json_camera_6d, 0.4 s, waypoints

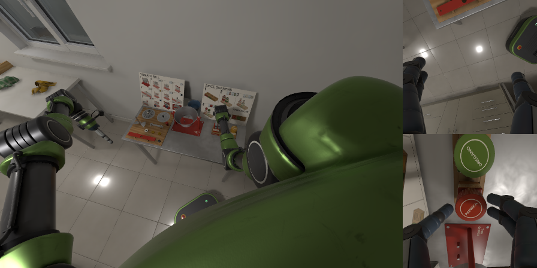R 129 -81 1075, -1 55 83, -10 83 -55, 51, tips 0 -34 145, 12 34 146, -12 34 147. L -563 -1 767, -2 48 88, 77 56 -29, 126, tips 0 75 145, 12 -74 147, -12 -74 147. Base. Camera 1802, 0 -51 -86
{"right": {"position": [0.129, -0.081, 1.075], "rotation": [0.995, 0.087, -0.050, -0.100, 0.830, -0.549], "gripper": 0.051, "thumb": [0.000, -0.034, 0.145], "index": [0.012, 0.034, 0.146], "middle": [-0.012, 0.034, 0.147]}, "left": {"position": [-0.563, -0.001, 0.767], "rotation": [0.632, -0.672, 0.387, 0.775, 0.563, -0.288], "gripper": 0.126, "thumb": [0.000, 0.075, 0.145], "index": [0.012, -0.074, 0.147], "middle": [-0.012, -0.074, 0.147]}, "base": [0.000, 0.000, 0.000]}

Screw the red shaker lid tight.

{"right": {"position": [0.129, -0.080, 1.077], "rotation": [0.992, 0.110, -0.063, -0.127, 0.826, -0.549], "gripper": 0.039, "thumb": [0.000, -0.028, 0.145], "index": [0.012, 0.025, 0.146], "middle": [-0.012, 0.032, 0.147]}, "left": {"position": [-0.563, -0.001, 0.766], "rotation": [0.632, -0.671, 0.388, 0.775, 0.563, -0.288], "gripper": 0.126, "thumb": [0.000, 0.075, 0.145], "index": [0.012, -0.074, 0.147], "middle": [-0.012, -0.074, 0.147]}, "base": [0.000, 0.000, 0.000]}
